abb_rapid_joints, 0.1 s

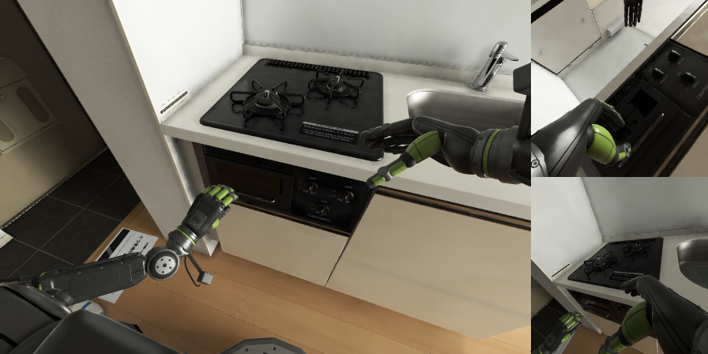R joints 57 41 -33 125 -110 74 -101, 434 -44 318, -9 76 -64, 99 11 -1, 96, tips 15 -12 123, 21 106 124, 4 106 125, -13 107 122, -28 104 102. L joints -12 60 -33 115 85 38 -55, 439 254 57, 86 -10 -50, -45 31 -84, 30, tips 15 -24 124, 21 -69 126, 4 -69 125, -12 -70 122, -27 -72 109. Torso joints 248. Camera 96 27 575, 66 23 -72, 33 -94 0
T_ROB_R: MoveAbsJ [57.4,40.8,-33.4,125.3,-109.9,73.9,-101.3], vmax, fine, tool0;
T_ROB_R: g_MoveTo 96.0;
T_ROB_R: Set_thumb [14.9,-12.0,123.1];
T_ROB_R: Set_index [21.1,105.6,124.2];
T_ROB_R: Set_middle [3.9,106.3,125.3];
T_ROB_R: Set_ring [-12.6,106.7,121.6];
T_ROB_R: Set_little [-28.1,104.3,102.2];
T_ROB_L: MoveAbsJ [-12.2,59.8,-33.4,115.3,85.3,37.7,-54.9], vmax, fine, tool0;
T_ROB_L: g_MoveTo 29.7;
T_ROB_L: Set_thumb [15.0,-24.2,124.4];
T_ROB_L: Set_index [21.0,-68.9,125.7];
T_ROB_L: Set_middle [4.1,-69.0,125.4];
T_ROB_L: Set_ring [-12.5,-69.7,121.7];
T_ROB_L: Set_little [-27.3,-71.7,109.3];
Set_torso [247.7];

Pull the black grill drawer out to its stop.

T_ROB_L: MoveAbsJ [-11.7,53.8,-32.1,115.9,98.3,39.5,-62.5], vmax, fine, tool0;
T_ROB_L: g_MoveTo 29.4;
T_ROB_L: Set_thumb [15.1,-24.2,124.5];
T_ROB_L: Set_index [21.0,-68.0,125.2];
T_ROB_L: Set_middle [4.0,-69.3,125.4];
T_ROB_L: Set_little [-27.2,-71.5,109.3];
